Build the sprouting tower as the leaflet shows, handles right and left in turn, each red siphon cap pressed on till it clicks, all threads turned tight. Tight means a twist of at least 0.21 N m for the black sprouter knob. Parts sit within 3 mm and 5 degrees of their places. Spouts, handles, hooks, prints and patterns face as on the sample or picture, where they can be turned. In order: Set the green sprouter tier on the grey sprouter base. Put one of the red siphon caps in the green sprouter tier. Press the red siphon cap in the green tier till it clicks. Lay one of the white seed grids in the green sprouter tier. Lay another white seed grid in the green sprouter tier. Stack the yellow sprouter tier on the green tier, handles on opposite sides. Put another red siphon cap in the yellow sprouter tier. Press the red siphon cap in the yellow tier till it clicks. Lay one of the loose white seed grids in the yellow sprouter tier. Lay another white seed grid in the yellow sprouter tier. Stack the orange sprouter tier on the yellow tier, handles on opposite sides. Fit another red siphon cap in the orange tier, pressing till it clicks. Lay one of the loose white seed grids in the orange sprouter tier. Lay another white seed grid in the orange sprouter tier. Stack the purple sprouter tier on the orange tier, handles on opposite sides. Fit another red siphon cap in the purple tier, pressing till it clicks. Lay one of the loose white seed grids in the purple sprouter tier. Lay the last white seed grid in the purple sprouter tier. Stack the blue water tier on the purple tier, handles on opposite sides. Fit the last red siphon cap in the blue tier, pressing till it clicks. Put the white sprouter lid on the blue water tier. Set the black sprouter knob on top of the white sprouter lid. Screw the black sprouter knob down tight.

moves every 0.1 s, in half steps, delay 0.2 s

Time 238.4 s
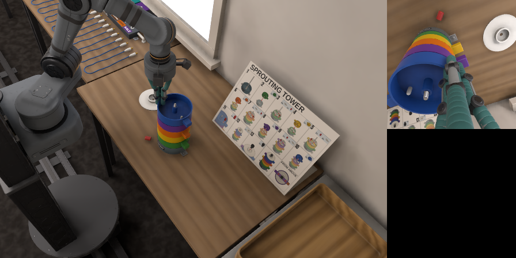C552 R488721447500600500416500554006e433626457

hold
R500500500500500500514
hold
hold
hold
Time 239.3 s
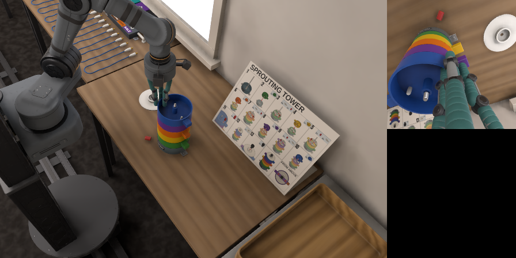C552 R488722447500600500416500554020e433626457

R500462500
R500452500
R498450500500496500500
R490462502498472498500
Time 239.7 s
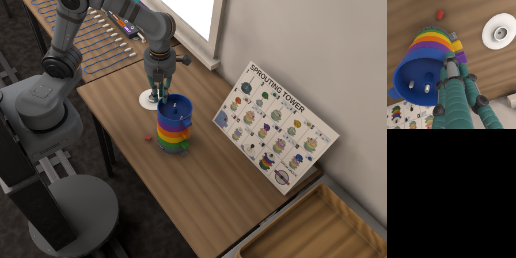C552 R488716447500600500416500554020e432625457

R484476506498446496500
R478498508498430496500
R476516508496422496500
R476528506494418496500
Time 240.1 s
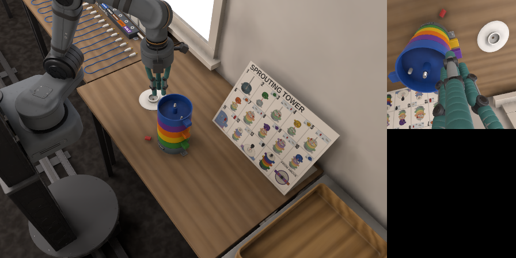C552 R486707448502600499407502536020e427623458

R478534506494418496500
R480544502494420496500
R482552496492420494500
R484558492490418494500
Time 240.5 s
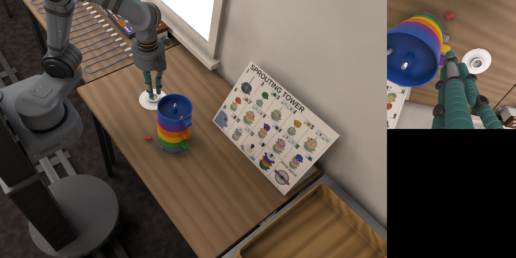C552 R481713450506600499403506477020e421622459

R486564488490420496500
R488572486490420496500e510510496
R490578482488420496500e518514490
R488582480486418496500e530518486
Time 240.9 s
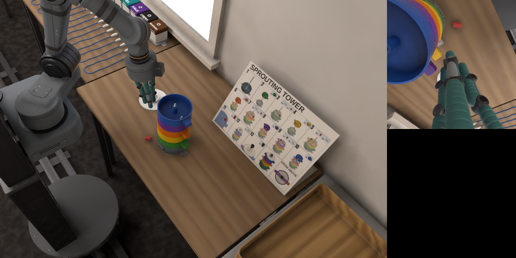C552 R478725448511599498433506426020e419622459

R492584478486420496500e538522480
R496588476486422496500
R496584476486428496500
R496568480488442496500
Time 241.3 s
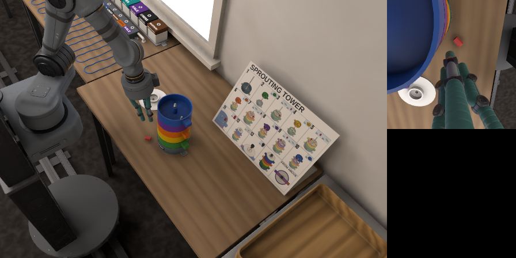C552 R476743444516599497487499401020e426626456

R498546486490458496500
R498522492494478498500
hold
hold
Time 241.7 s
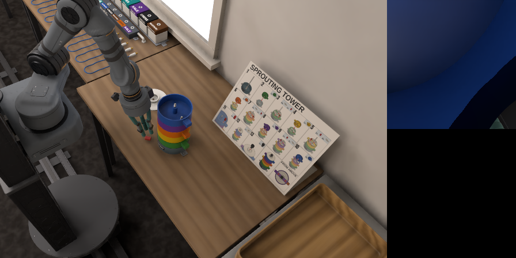C552 R475758440520598497530490405020e433633451

hold
R504518500500502500508
R508534498
R510538498
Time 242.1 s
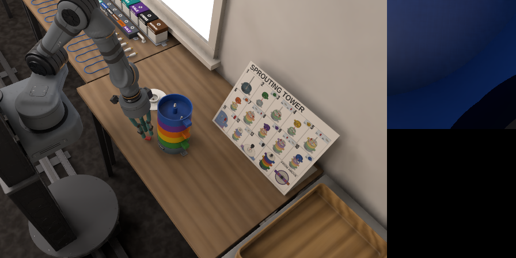C552 R475759439520598496533490406020e433634451

R508530498
R504518500
hold
hold
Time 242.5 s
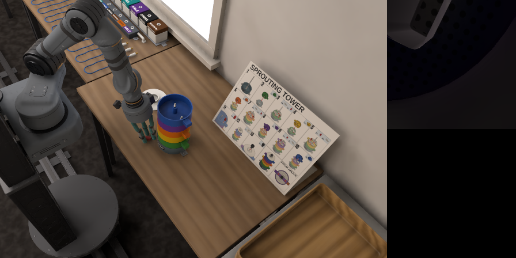C552 R476766439520598496533490406028e438640449

R500500500500500500489
hold
hold
hold
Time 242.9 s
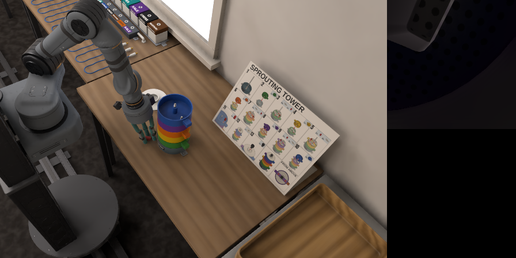C552 R476767439520598496533490406027e438640449

hold
R500500500500500500496
R500498500
R500492500
R500482500
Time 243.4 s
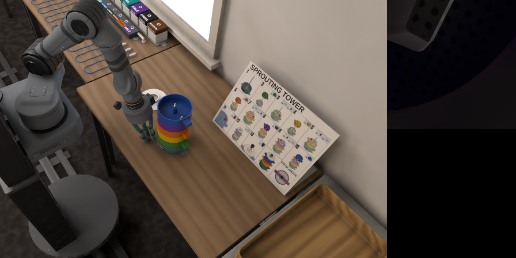C552 R476767439520598496533489406020e438640449

R500468500
R500456498502504500500
R502446488506518500500
R506440476510538502500
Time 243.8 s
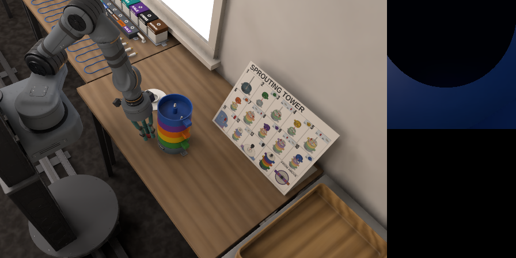C552 R476762439520598496532489406020e437637450

R508442464514558504500
R510450454516570506500
R512456450518578506500
R512460452518580506500
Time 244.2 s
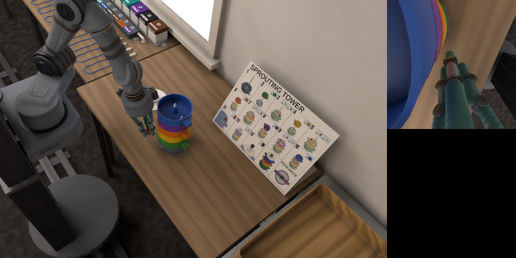C552 R478749433518598498500498400020e432629450

R512460454516580506500
R512462454514578508500
R514464458512578508500
R516464462512578510500
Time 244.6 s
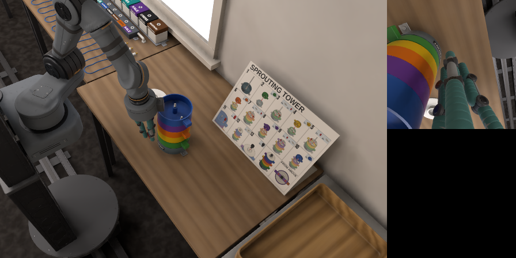C552 R480740423512599501444508417020e433627446

R518464468512580510500
R520466472510580510500
R522468476508578510500
R524468480508578510500
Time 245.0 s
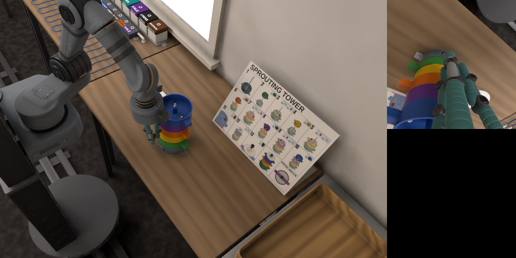C552 R484732415507600505407508464020e437626441

R528470484508580510500
R530472490506580512500
R532472496504578514500
R534474502504578514500
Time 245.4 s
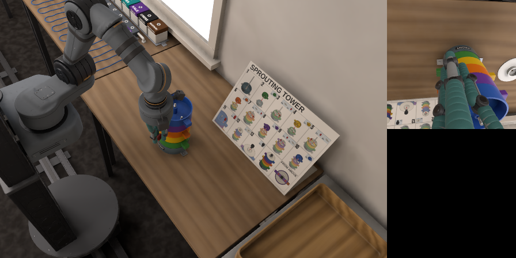C552 R489725411502600508402500522020e443627437

R538476506504580512500
R540478512502580512500
R542478516502578514500
R544478520500578516500
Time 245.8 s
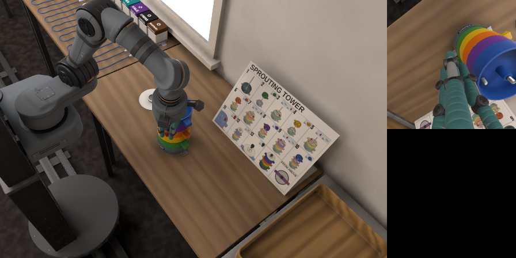C552 R497720412497599511432490573020e450629434

R546478522500580516500
R544480522498580516500
R542482524498578518500
R540488526498576518500
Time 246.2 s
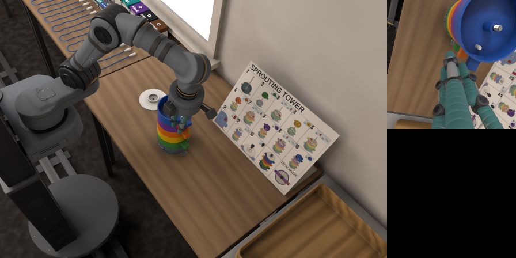C552 R506715416492599514485485598020e459633432

R526500526498558514500
R512510524498538508500
R502508516498520502500
R500504506
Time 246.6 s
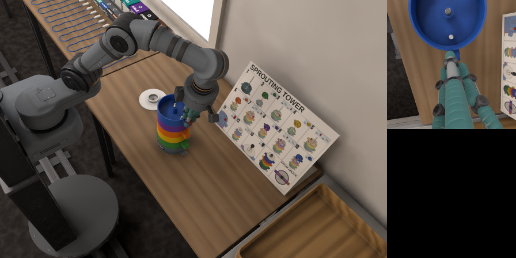C552 R513713422487598517535489593020e468637431

hold
hold
hold
hold
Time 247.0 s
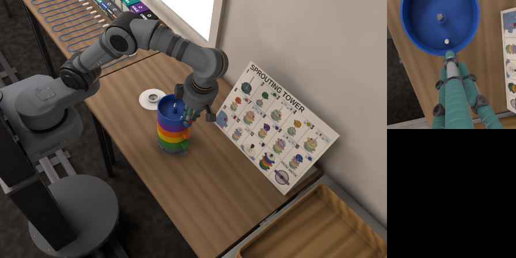C552 R513714423488598517540489591020e468638433

R494504506
R490508512
R490506512
R494502510
R496498506498500500500
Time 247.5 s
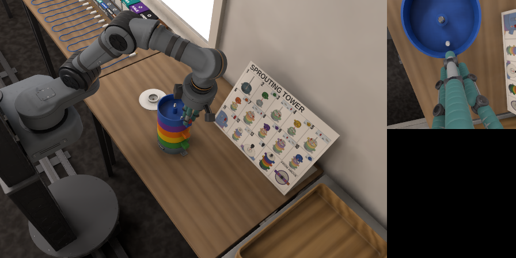C552 R512715424488598517540489591020e466638434

R496494508496500498500
R494492510494500496500
R492492510494500496500
R492496510494500496500
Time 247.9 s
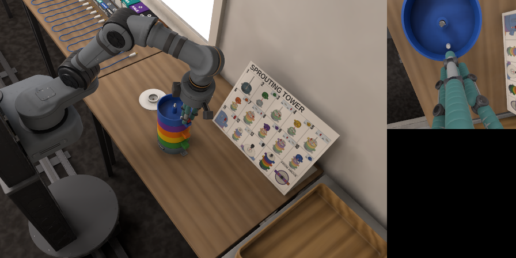C552 R512715425489598515540491591020e464637436

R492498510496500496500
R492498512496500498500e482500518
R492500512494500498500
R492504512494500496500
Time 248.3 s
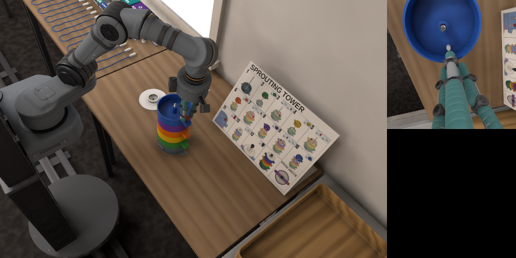C552 R510713427493599510539493592020e460635439

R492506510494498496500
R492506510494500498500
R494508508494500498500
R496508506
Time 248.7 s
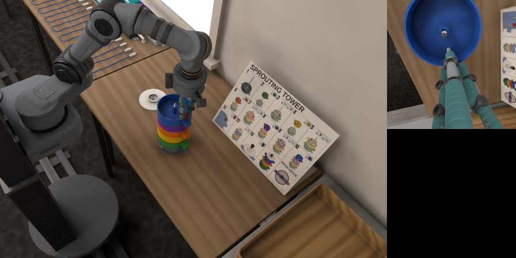C552 R509713428497600506539496592020e456634443

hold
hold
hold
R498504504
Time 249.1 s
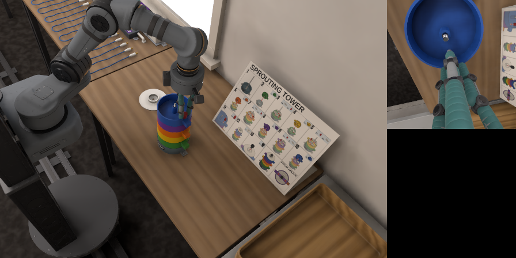C552 R508713429498600502539498592019e454633446

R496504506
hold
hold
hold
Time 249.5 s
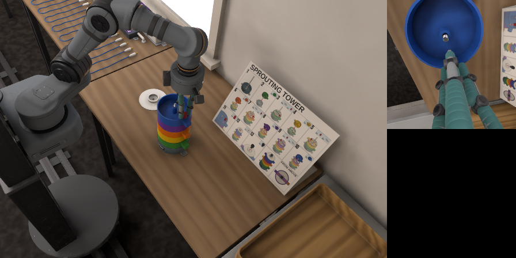C552 R508714430498600502539499592019e453633446

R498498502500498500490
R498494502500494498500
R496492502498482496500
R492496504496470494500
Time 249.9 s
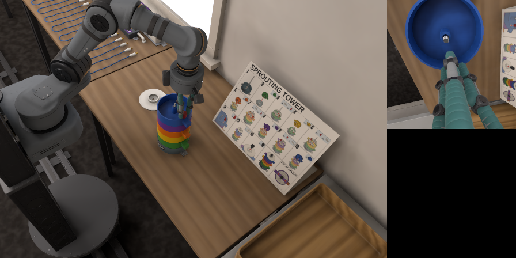C552 R508713430498600503538498592019e453633446

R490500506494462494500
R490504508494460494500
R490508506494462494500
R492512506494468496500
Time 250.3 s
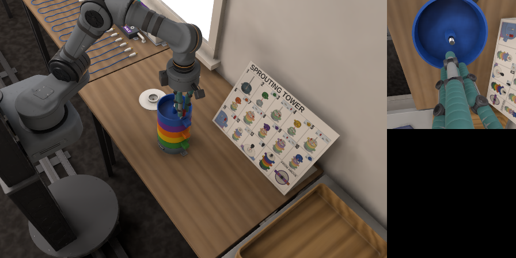C552 R506713431502600500519500598018e449631448

R494514502496480496500
R498518500
R500516500
R502512500
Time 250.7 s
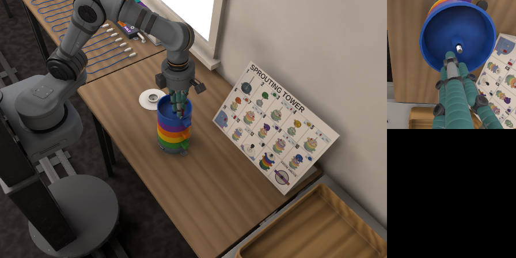C552 R505715432506600497496503600018e444630450

R500512500
R500514500
R502516500500498500500
R502516500
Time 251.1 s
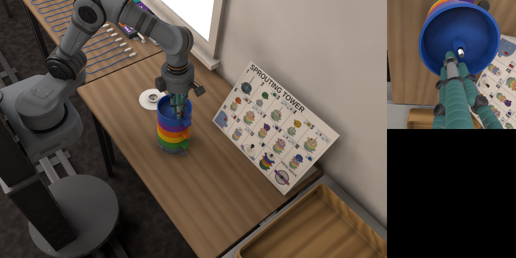C552 R505718432506600497496503600018e445631450

R502516498
R500516498
R500518500
R500520500
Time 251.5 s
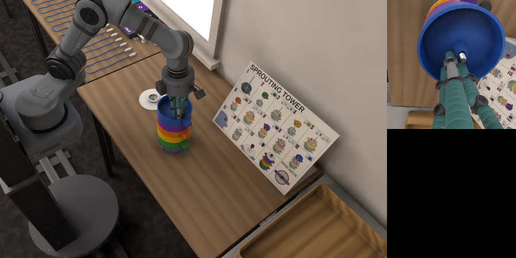C552 R505721432506600497495503600018e446631450

R500520500
hold
R500512500
R500502500
R500496500
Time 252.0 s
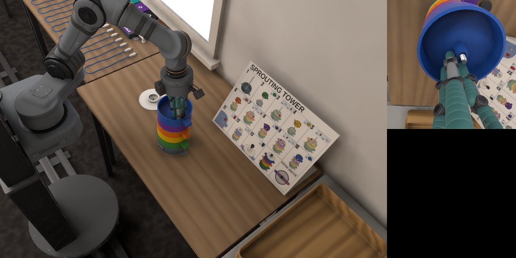C552 R505722432508600497495504600018e445631450

R500492498
hold
R500496500
hold
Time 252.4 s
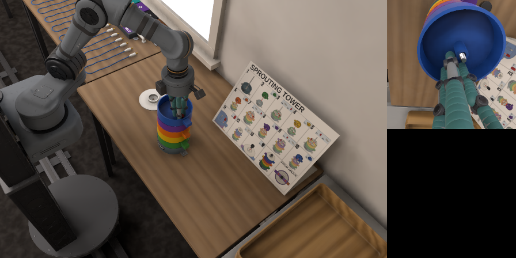C552 R505721432506600497495503600018e446631450

hold
R500504500
R500506500
hold
R500502500
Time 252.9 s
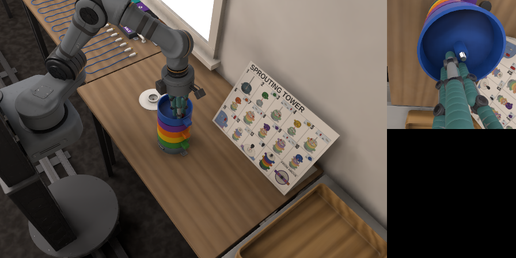C552 R505721432506600497495503600018e446631450

hold
hold
R500500500500498500510
R500500500500498500504
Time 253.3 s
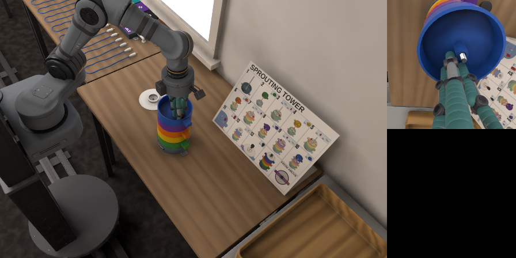C552 R505721432506600497495503600018e446631450

hold
hold
hold
R496498502
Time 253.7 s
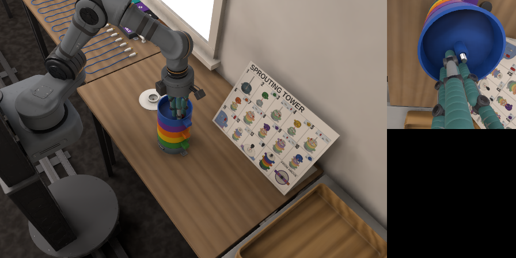C552 R505721432506600497494503600022e446631450

R494496502
R494492502
R498486502
R500476500
R500464500
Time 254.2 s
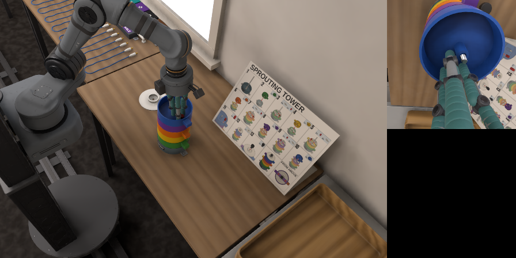C552 R504720432507600497494503600023e445631450

R500454500
R498450504500498502500
R498454524500482502500
R494466550498464504500
